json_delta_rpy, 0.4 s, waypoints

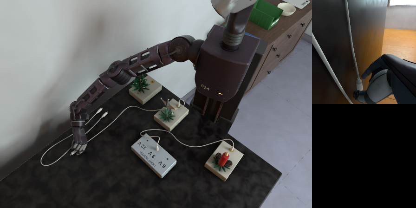R 515 -473 1013, 72 -20 -66, 27 96 0, 16, tips 12 20 104, 13 60 105, 5 37 62, -9 33 56, -18 33 50. Base. Camera 735 93 2071, -50 -28 -82, -50 87 0

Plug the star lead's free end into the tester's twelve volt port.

{"arm": {"position": {"x": 0.0, "y": -0.2, "z": -6.3}, "rotation": {"roll": 0.0, "pitch": 0.0, "yaw": 0.4}, "grip": 0.11, "thumb": {"thumb_x": 0.6, "thumb_y": 7.0, "thumb_z": -1.1}, "index": {"index_x": 0.9, "index_y": -5.7, "index_z": -0.6}, "middle": {"middle_x": 0.0, "middle_y": 0.1, "middle_z": -0.8}, "ring": {"ring_x": 0.0, "ring_y": -0.1, "ring_z": -1.0}, "little": {"little_x": -0.2, "little_y": 0.1, "little_z": -0.2}}, "base": {"forward": -0.1, "left": 0.1, "turn_left": 0.0}}
